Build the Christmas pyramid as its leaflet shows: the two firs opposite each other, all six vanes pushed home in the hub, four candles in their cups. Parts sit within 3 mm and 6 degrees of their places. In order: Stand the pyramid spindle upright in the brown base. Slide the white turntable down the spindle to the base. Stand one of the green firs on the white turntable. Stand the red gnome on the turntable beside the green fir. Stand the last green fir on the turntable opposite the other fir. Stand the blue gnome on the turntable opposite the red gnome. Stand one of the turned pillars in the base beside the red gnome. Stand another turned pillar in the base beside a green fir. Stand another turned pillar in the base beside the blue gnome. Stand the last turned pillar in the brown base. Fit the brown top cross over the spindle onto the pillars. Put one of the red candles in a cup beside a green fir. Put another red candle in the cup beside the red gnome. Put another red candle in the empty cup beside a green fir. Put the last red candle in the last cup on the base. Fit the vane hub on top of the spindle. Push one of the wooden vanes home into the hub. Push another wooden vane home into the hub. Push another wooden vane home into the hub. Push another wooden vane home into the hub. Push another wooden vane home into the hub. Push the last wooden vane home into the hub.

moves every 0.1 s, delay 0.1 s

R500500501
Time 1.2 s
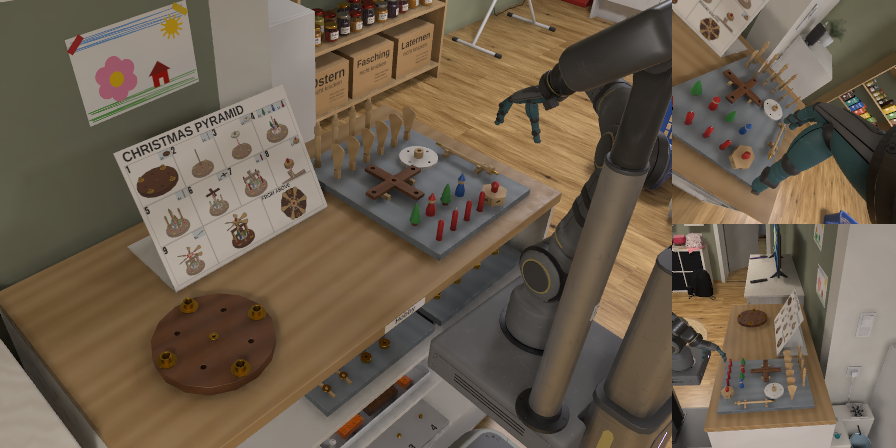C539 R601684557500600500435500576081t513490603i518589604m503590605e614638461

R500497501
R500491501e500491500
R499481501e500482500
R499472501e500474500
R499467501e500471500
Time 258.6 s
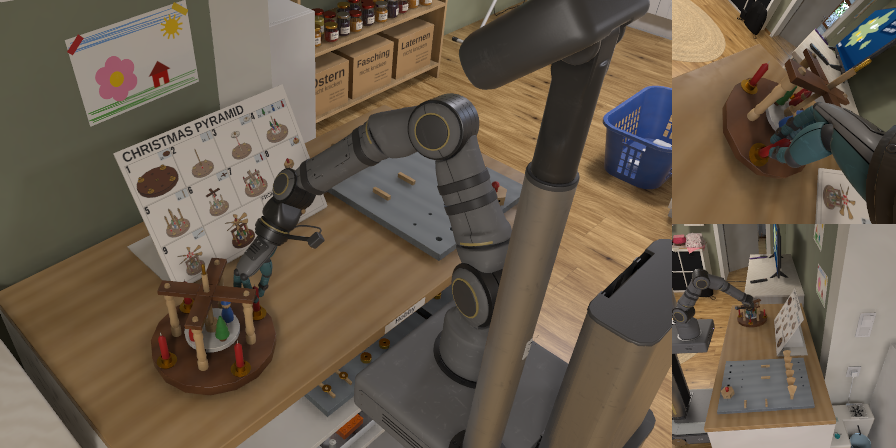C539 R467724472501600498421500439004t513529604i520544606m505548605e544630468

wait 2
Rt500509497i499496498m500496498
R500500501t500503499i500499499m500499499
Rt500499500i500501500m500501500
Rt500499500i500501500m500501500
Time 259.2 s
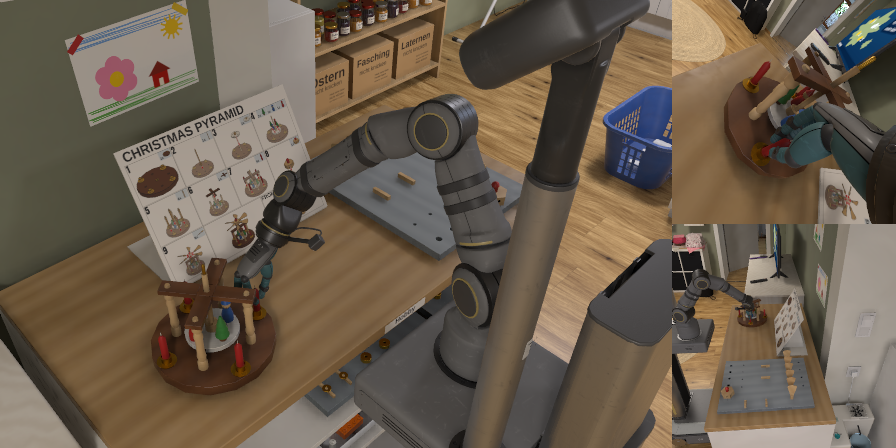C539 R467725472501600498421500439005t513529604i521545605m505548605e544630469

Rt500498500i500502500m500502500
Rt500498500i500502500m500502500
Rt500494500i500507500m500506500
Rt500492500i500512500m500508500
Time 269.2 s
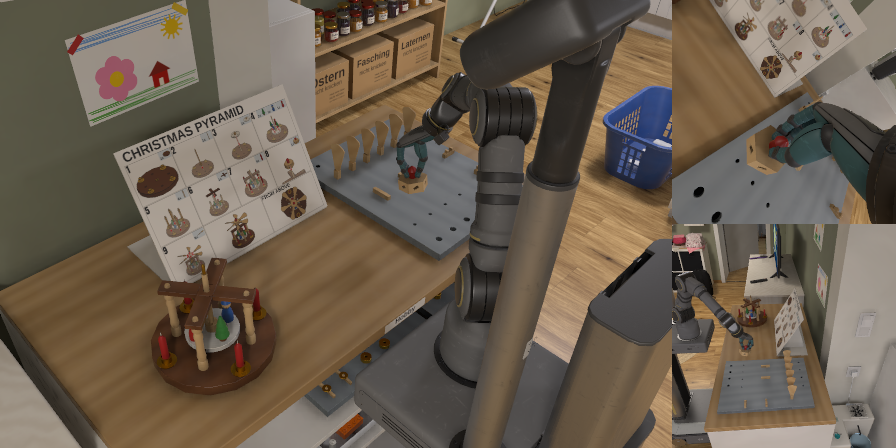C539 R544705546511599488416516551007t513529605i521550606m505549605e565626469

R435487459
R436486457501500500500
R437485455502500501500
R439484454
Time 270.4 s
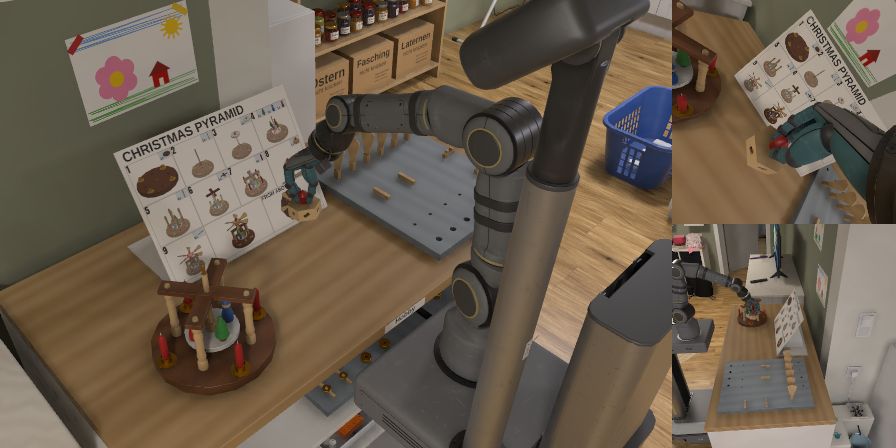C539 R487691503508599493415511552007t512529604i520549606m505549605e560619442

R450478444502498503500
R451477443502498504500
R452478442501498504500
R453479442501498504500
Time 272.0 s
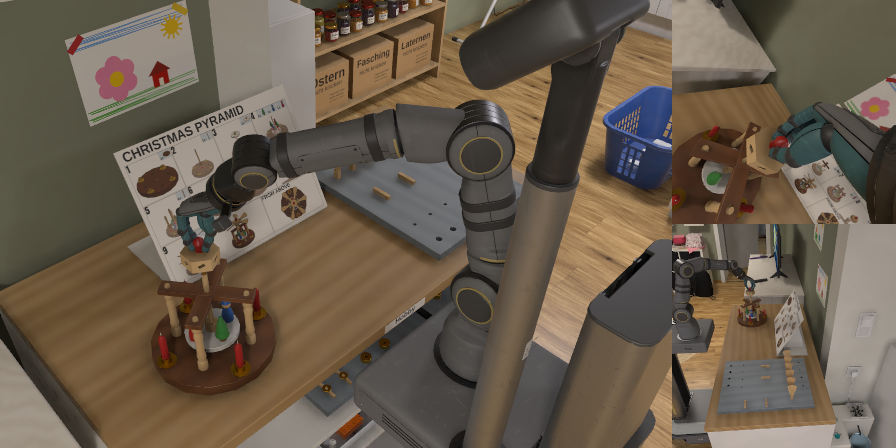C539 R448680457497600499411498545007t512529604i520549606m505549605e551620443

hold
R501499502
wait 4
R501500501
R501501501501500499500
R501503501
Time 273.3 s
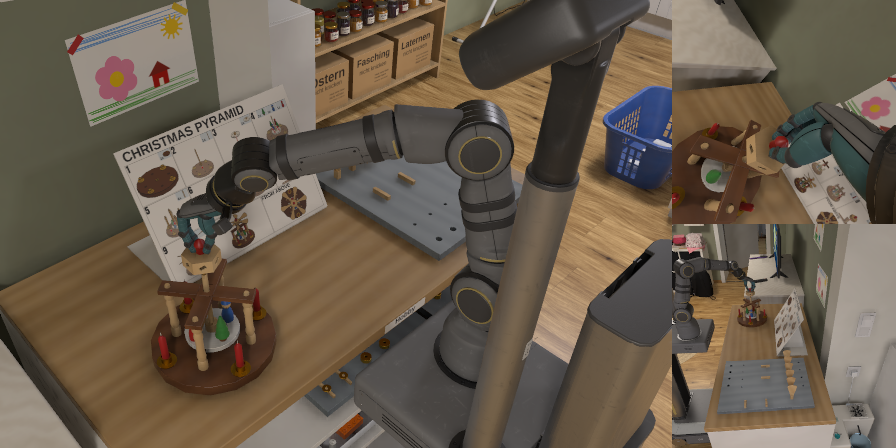C539 R448682458498600500411499545007t512529604i520549606m505549605e551620443

R501507501501500500500
R501507501
R500507501
R500507501
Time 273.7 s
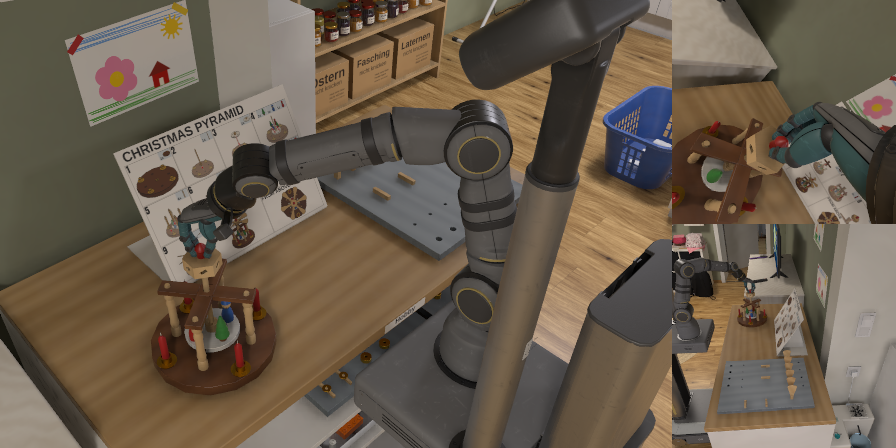C539 R449684458498600501411498545007t512529604i520549606m505549605e550620443

R500507501t502516494m501495498
R501507501
R501507501
R501506501
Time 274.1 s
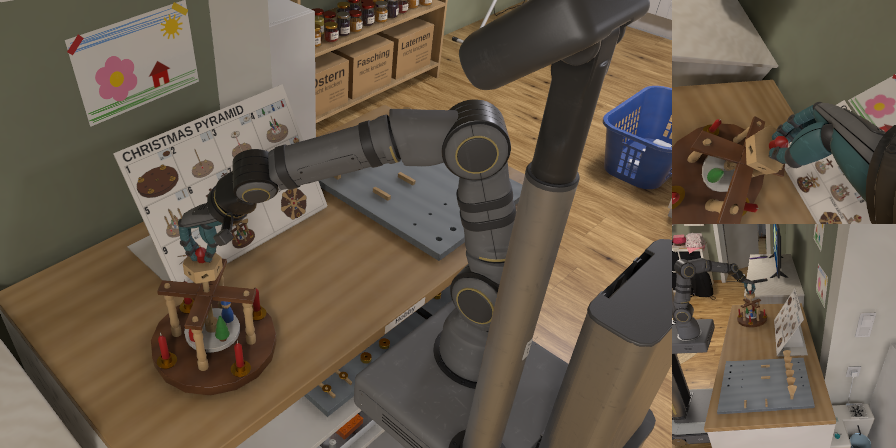C539 R448686458498600501411498545008t512529604i520549606m506549605e550620443

hold
hold
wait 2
Rt502512496i498491497m500496498
Rt501504499i499497499m500499499
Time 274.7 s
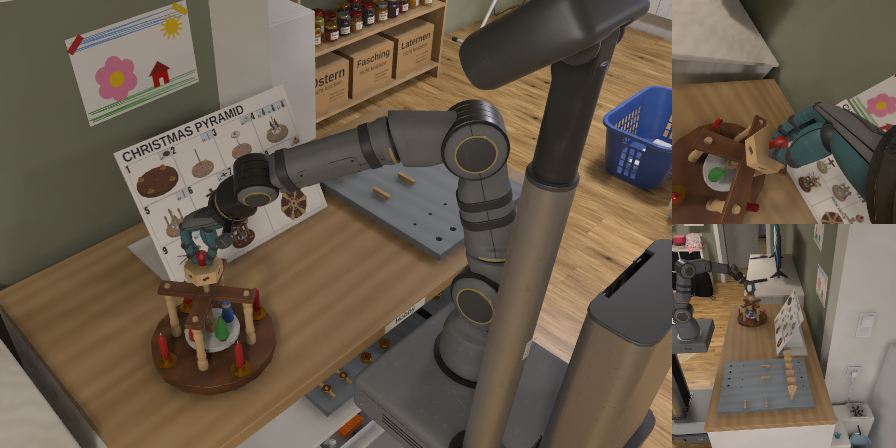C539 R449688458498600501411498545008t512529604i520549606m506549605e550620444

Rt500499500i500501500m500501500
Rt500499500i500501500m500501500
Rt500498500i500502500m500502500
Rt500498500i500502500m500503500
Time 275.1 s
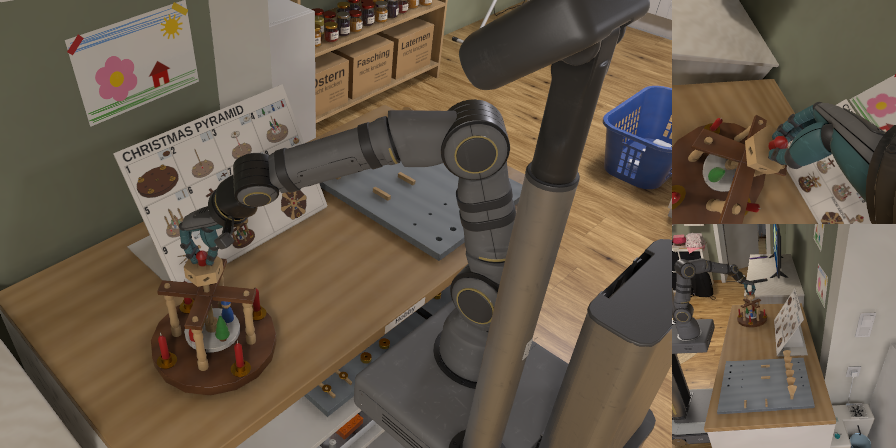C539 R449688458498600501411498545011t512527605i520551606m506550605e550620444

Rt500495500i500506500m500506500
Rt501493499i500508499m500509500
Rt501494499m500507500
Rt501496500
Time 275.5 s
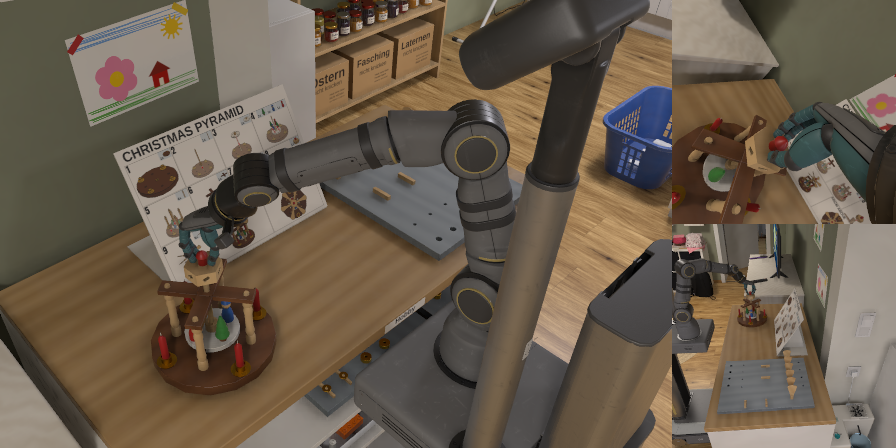C539 R449688458498600501411498545021t512523605i520556606m506556605e550620444

hold
hold
R500498501
R500489501
R501477503500501500500
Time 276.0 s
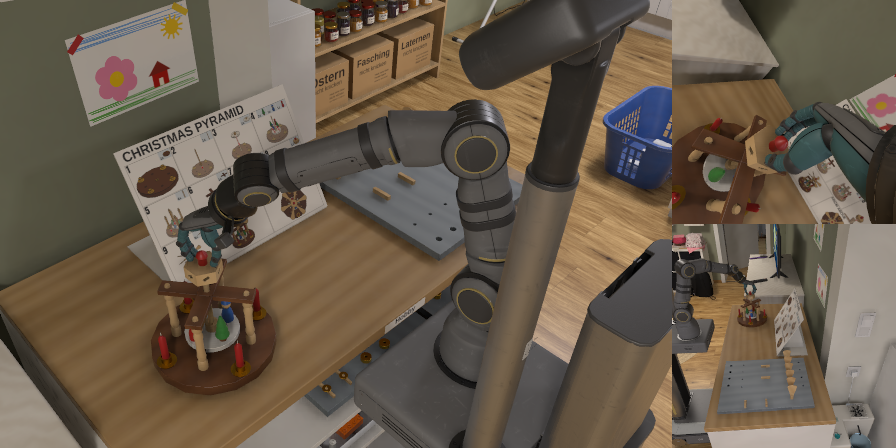C539 R449688458498600501411498545029t513519604i520560605m506560605e550620444

R503468515499508501500
R505466530498517503500i500499500
R508478549497524504500
R510494563497527505500t500503500i500498500m500498500
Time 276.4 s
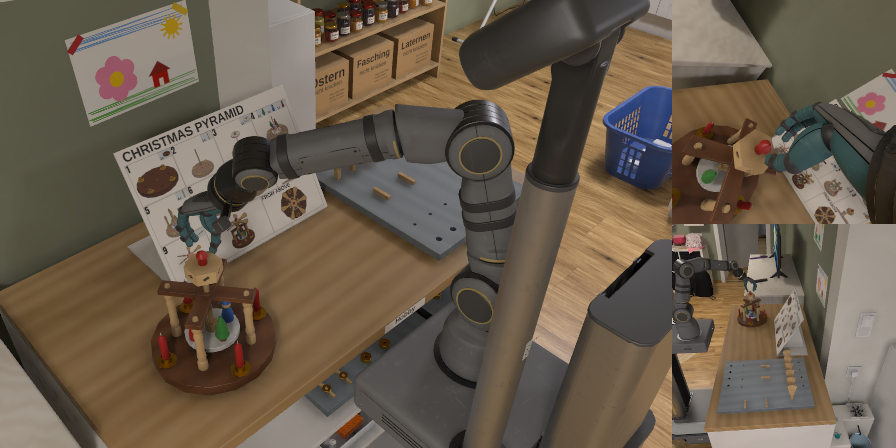C539 R449680461498600500414498551029t513519605i520560605m506560605e551620443

R512508571497528505500t500505500i500496500m500495500
R513517574498528505500t500505500
R513522574498527505500t500502500i499500500m499500500
R513524573498527505500t500507498i499498499m499498499
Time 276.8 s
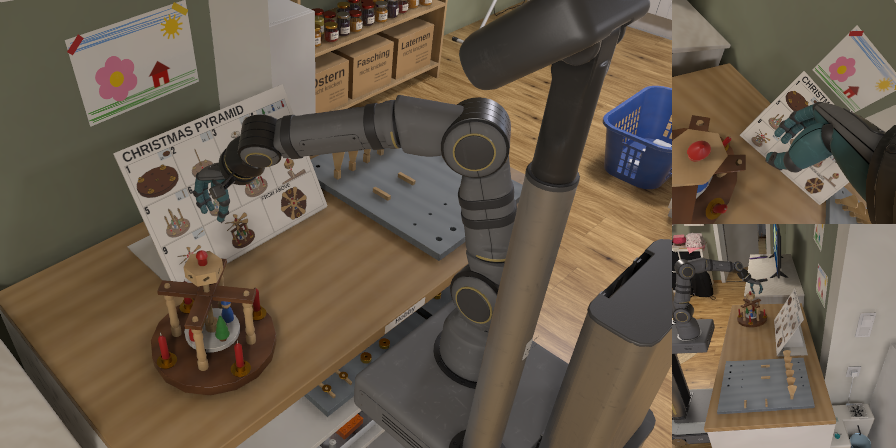C539 R452680481492600498432496573021t513522605i520557605m506556605e550620445

R513524573498528505500t500501500i499500500m500499500
R513524572498530505500t500506498i500497499m500496499
R513521567499534505500t501510497i500495499m500494498
R513517560499537506500t501513496i500493499m500493498
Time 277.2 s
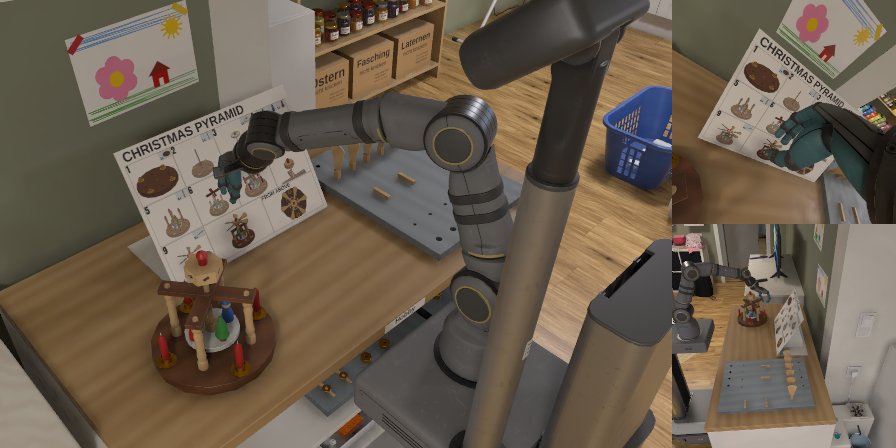C539 R456687503487599499457495590017t513526604i519556605m505555605e546623452

R512511547500540507500t500495501i500503501m500502501
R512506535501541507500i500503502
R511503525501541508500t499489503m500505502
R511502520501541508500e481513508
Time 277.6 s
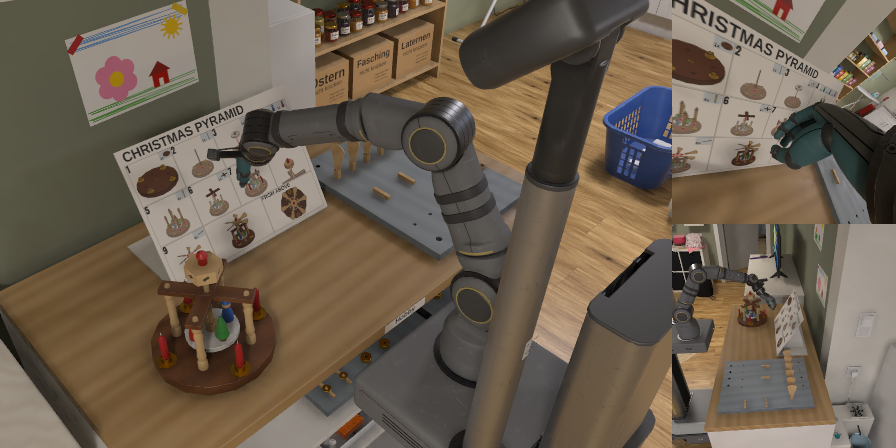C539 R459692519481598504497495600012t513529603i520554605m505553604e539627457

R512503518501541508500
R512504518501541508500
R511505518501538508500
R509506517501535507500
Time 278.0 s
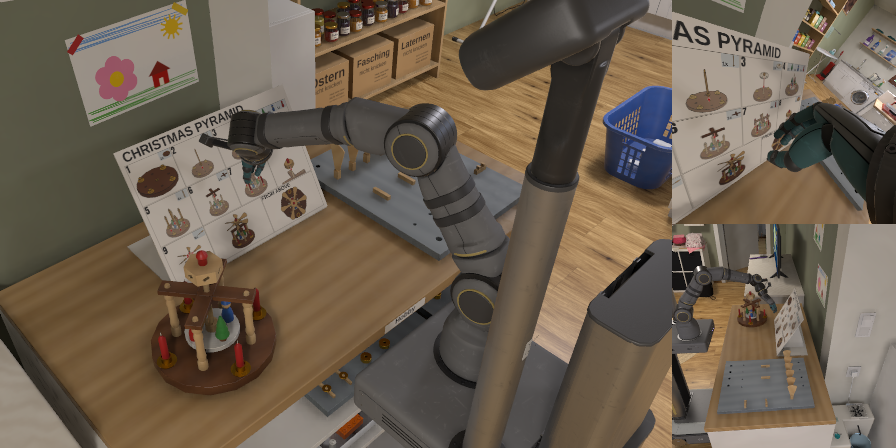C539 R463692526477596514540496592018t513524604i520555606m505555605e534631459

R507506515500528506500
R506506512500521504500
R504504509
R503502505500506501500
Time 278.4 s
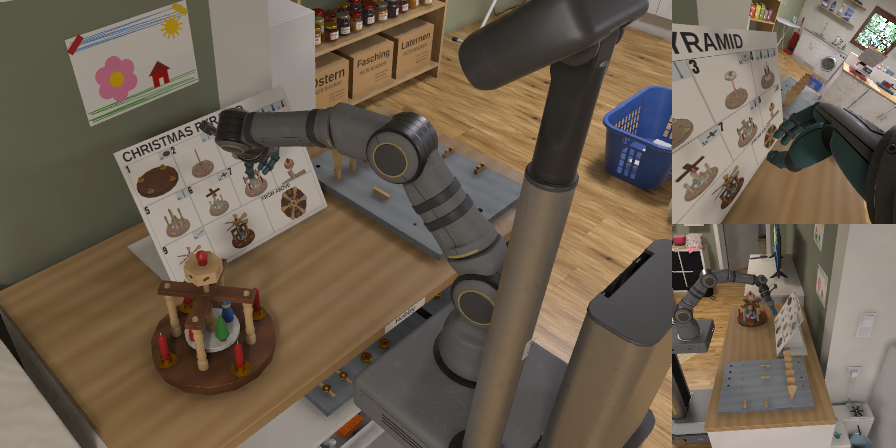C539 R465694531476594523568500573018t513524604i520555606m505555605e528636462

hold
hold
hold
hold
hold
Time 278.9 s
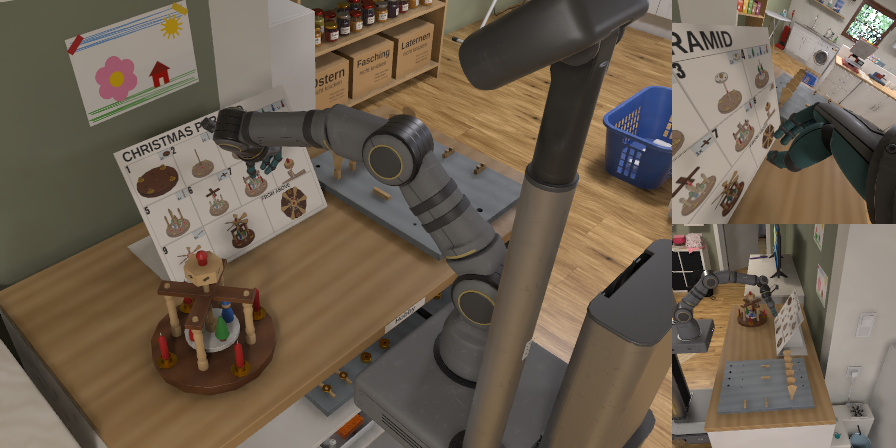C539 R465695532476594524572500570018t513524604i520555606m505555605e527637463

R500500500
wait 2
B500497500
B500489500
B500476500
B500463500
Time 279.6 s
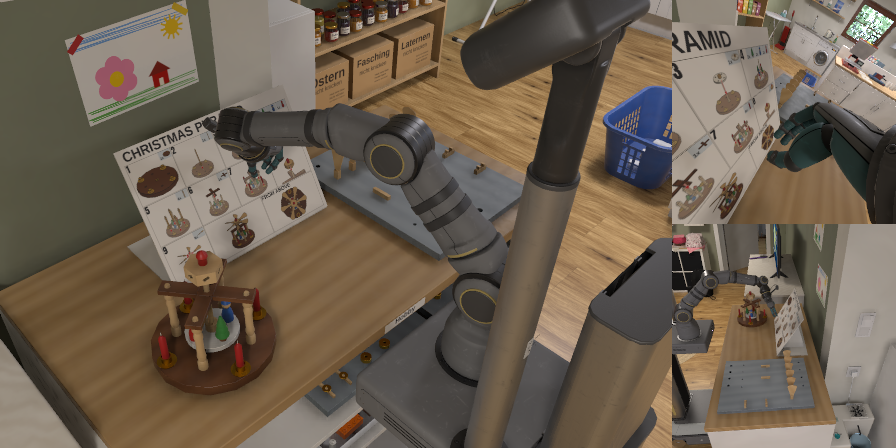C539 R467695533477594524572500570018t513524604i520555606m505555605e528637464

B500452500
B500444500
B500437500
B500433500
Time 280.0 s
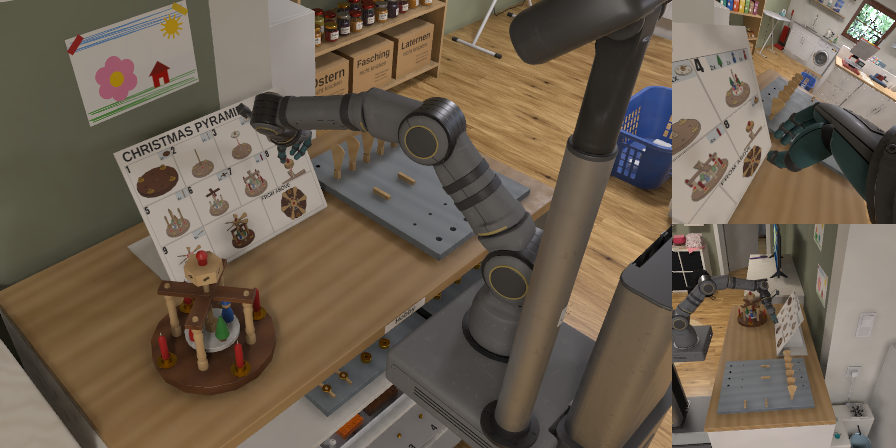C539 R482695548476594524572500570018t513524604i520555606m505555605e542637477

B500433499
B500435499
B501440500
B501447500
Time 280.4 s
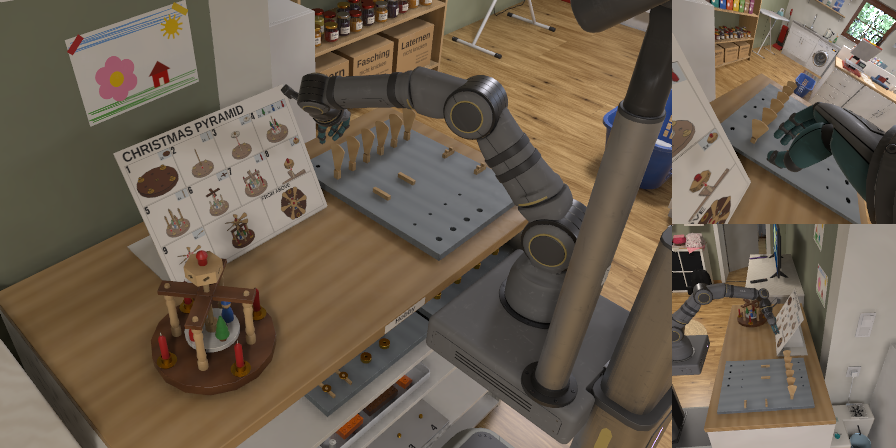C539 R503695567476594524572500570018t513524604i520555606m505555605e561637496

B500457500
B500468500
B500481500
hold
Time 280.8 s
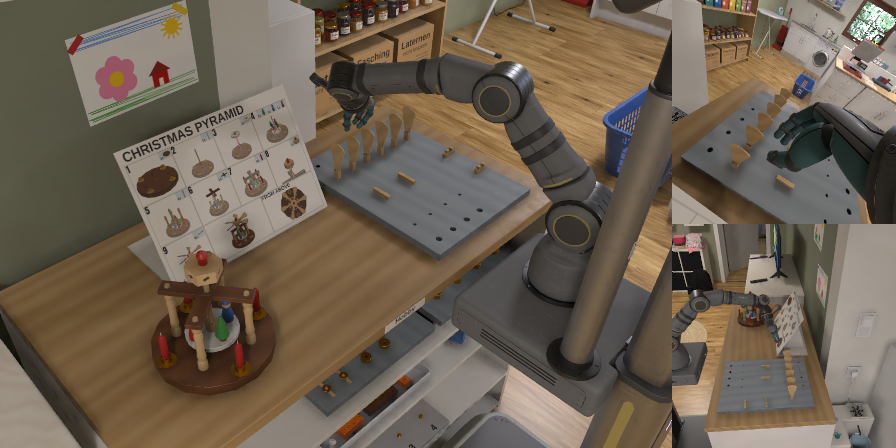C539 R515695579476594524572500570018t513524604i520555606m505555605e575637509

hold
hold
hold
hold
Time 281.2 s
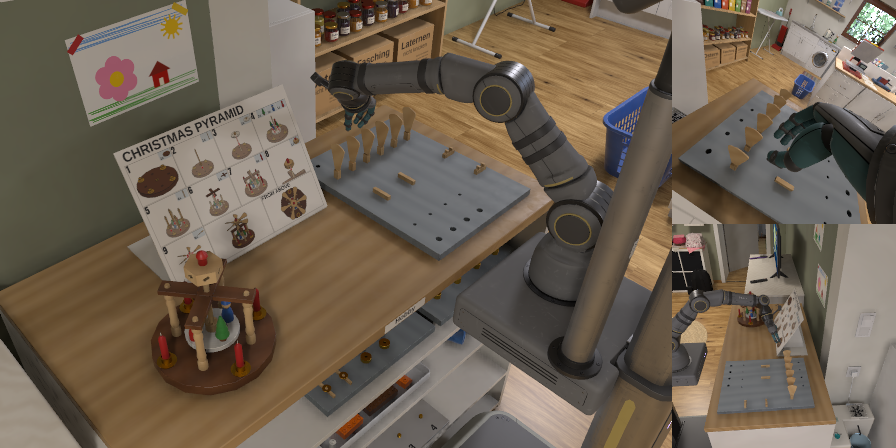C539 R515695579476594524572500570018t513524604i520555606m505555605e576637510

R497504506
R492509511
R486518518
R482526521
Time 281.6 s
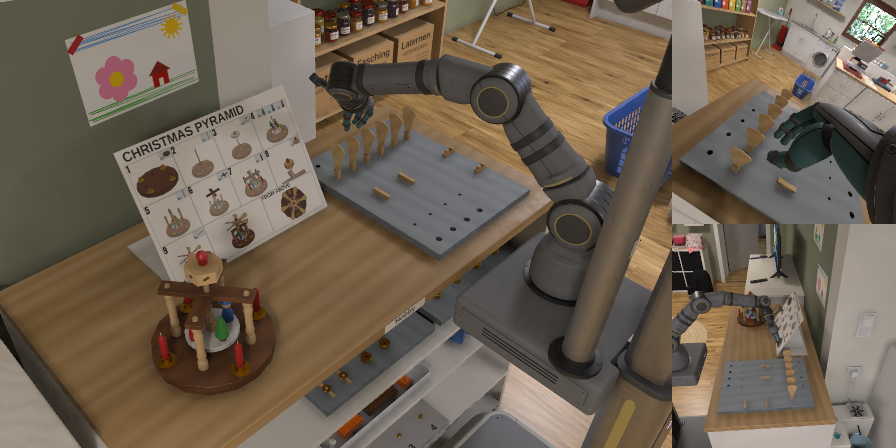C539 R514696581477594524572500570018t513524604i520555606m505555605e575638511

R483530522
R486530521
R491526516
R495521510
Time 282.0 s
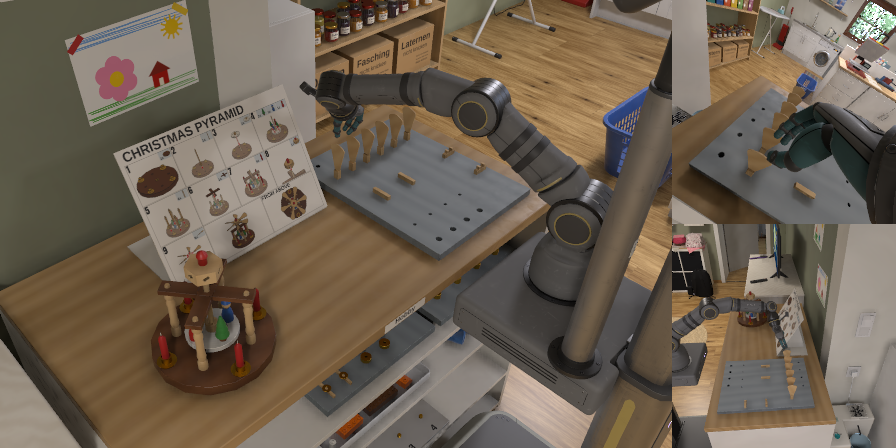C539 R508705587477594524572500570018t513524604i520555606m505555605e569648515

R498514505
hold
hold
hold
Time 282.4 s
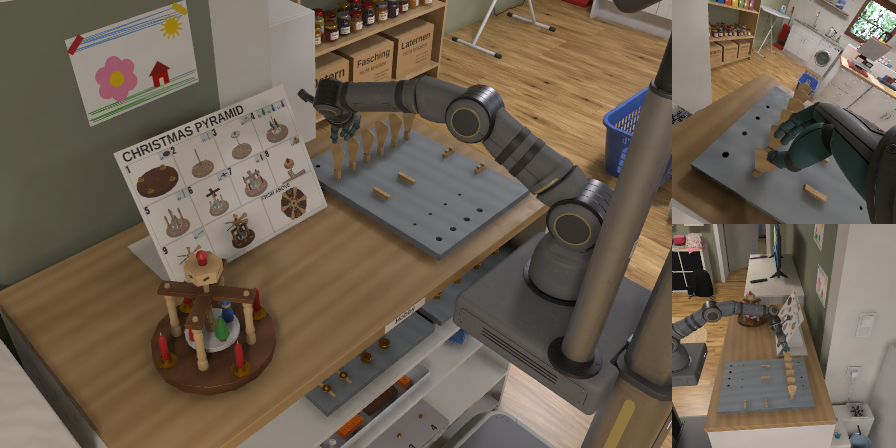C539 R507710589477594524572500570018t513524604i520555606m505555605e567652517

hold
R499511499
R497522497
R497531497
R498531498
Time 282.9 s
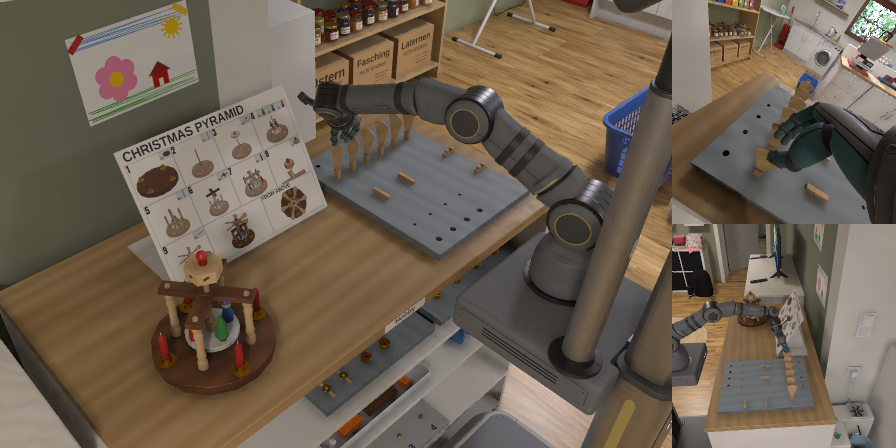C539 R507712588477594524572500570018t513524604i520555606m505555605e566653517

R500523499
hold
R501505500
Rt500502500i500496499m500497500
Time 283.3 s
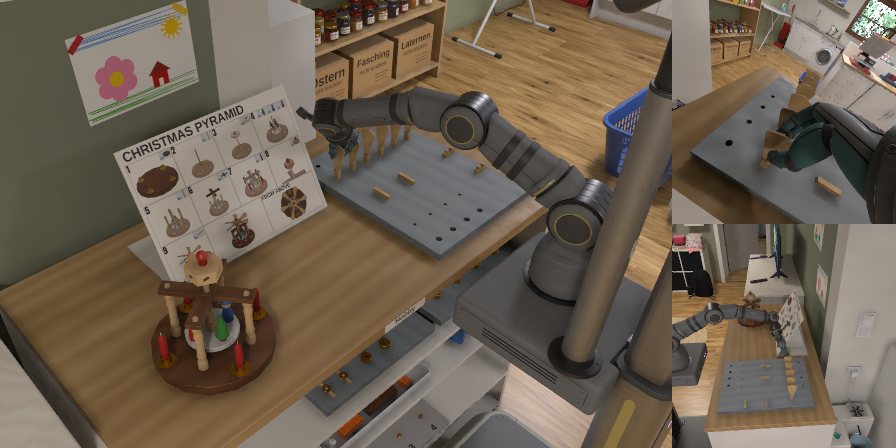C539 R506720588477594524572500570018t513524604i520555606m505555605e565656517

Rt500504500i500494499m500495500
Rt500504500i500494500
Rt500504500i500496500m500495500
Rt500504500i500496500m500495500
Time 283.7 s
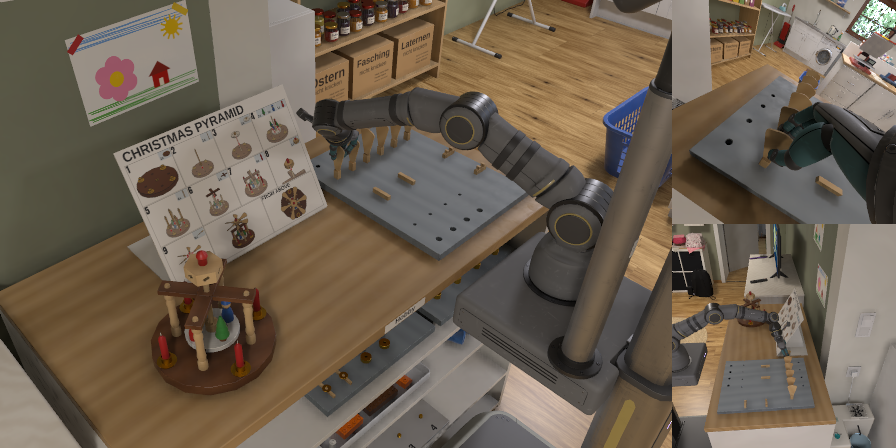C539 R506721588477594524572500570011t513527604i520550605m505551605e565656517

Rt500504500i500495500m500495500
Rt500504500i500495500m500495500
Rt500504500i500495500m500495500
Rt500504500
